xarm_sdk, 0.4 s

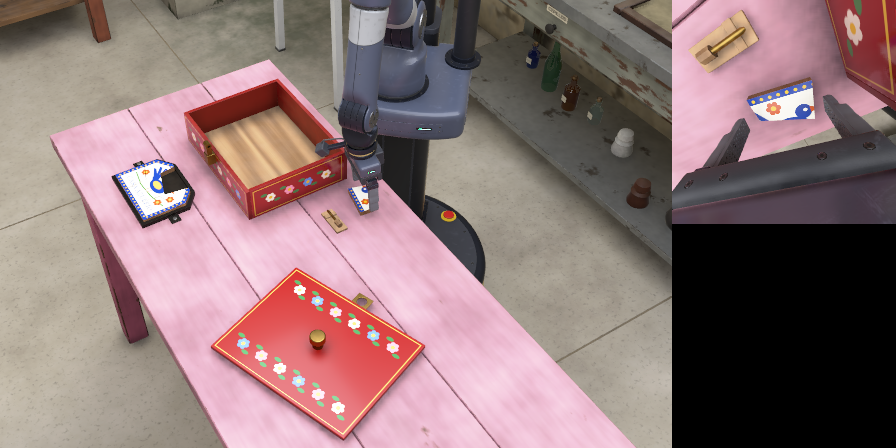R 348 -22 35, -4 8 -100, -87 -50 0, 96. Base. Camera 1728 186 1363, -68 -14 -72, -19 98 -1
arm.set_servo_cartesian([348.4, -22.1, 35.5, -179.7, 4.9, -59.9])
arm.set_gripper_position(738)
base.move(0.0, 0.0, 0.0)

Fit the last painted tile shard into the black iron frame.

arm.set_servo_cartesian([347.6, -23.0, 21.3, -179.9, 4.9, -59.8])
arm.set_gripper_position(639)
base.move(0.1, -0.1, 0.0)
